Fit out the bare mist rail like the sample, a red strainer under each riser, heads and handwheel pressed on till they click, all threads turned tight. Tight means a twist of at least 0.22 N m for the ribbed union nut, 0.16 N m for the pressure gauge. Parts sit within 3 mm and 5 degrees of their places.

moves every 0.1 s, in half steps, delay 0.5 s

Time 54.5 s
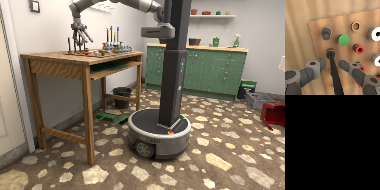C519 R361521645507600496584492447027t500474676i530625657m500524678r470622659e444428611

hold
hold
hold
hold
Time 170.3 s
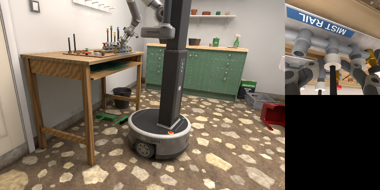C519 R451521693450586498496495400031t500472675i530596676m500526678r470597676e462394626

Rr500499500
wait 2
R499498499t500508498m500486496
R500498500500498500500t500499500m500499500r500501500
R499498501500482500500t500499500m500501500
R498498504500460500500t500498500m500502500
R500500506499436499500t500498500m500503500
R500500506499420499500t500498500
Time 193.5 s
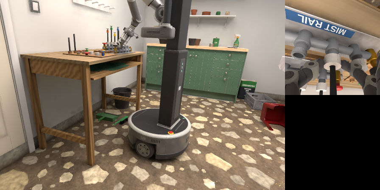C519 R451522693450586498496495400034t500470675i530603673m500527678r470603674e465391629

R495500507499412499500t500499500i500516489m500501500r500516489
R494500505500412500500t500499500i500511492m500501500r500515490
R494500503500414500500i500506495m500501500
R493500501499414499500t500499500i500506495r500510491
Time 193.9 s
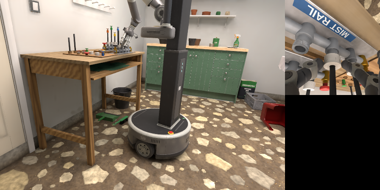C519 R450522693456587477540496408039t500468676i530602674m500530678r470603674e467391642

R493502501499412499500i500508493
R493502501500414500500i500507494r500507494
R493500498500418500500
R494498497500434500500i500502498
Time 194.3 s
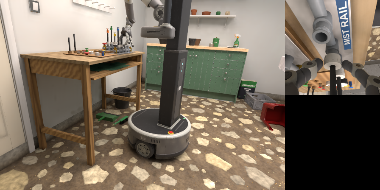C519 R450521694480587454589496454041t500467676i530616664m500531678r470616665e467395653

R496500498500456500500
R499500499500478500500
hold
hold
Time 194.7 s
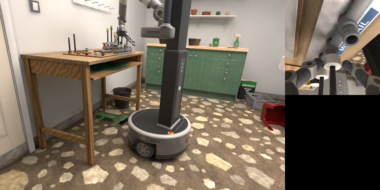C519 R449522694513587452598495519042t500466676i530624658m500531678r470625657e464399655

Rt500504500m500496500
Rm500495500
Rt500504500
R501500501500504500500t500499500m500499500
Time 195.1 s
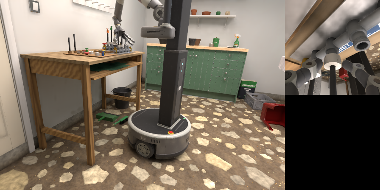C519 R449522694523587456592495539042t500466676i530624657m500531678r470625657e463400654

R501500501500520500500t500506498i500497503m500489496r500497502e497502500
R504500502500538500500t500513496i500493506m500478492r500494505
R506500500500560500500t500518494i500493506m500472489r500493506
R506500500500580500500i500492506r500492506
R507500499500586500500t500518494i500492506m500473490r500492506
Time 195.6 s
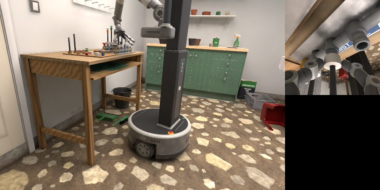C519 R449522694523587455592495538036t500469676i530625657m500529678r470625657e463400654

R507500499500586500500i500492506r500492506
R506500497500586500500i500492505r500492505
R506498497500588500500i500492505r500492505
R506500495500588500500i500492505r500492505
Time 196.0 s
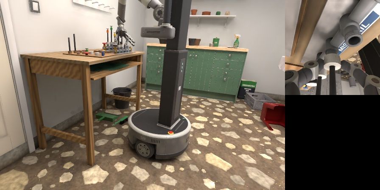C519 R449522694502587450600495495031t500471675i530617663m500526677r470617663e465398655

R505500493500586500500i500492505r500492505
R503500494500584500500i500493504r500492504e491488432
R502500493500582500500
R500498494501566499500
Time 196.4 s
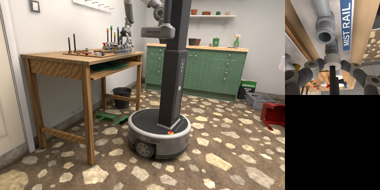C519 R450522694470586460574495433031t500472675i530607670m500526677r470607670e467393651

R500500497501544499500i500498501r500497501
R500500500501522501500
hold
R500500500500500500500
